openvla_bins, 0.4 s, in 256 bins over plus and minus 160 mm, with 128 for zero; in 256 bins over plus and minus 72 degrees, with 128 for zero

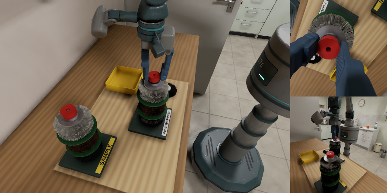R 11 -67 518, -2 67 74, -100 -6 3, 34. Camera 1443, 1 -67 -74

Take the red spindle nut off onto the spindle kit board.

133 135 121 129 72 66 0
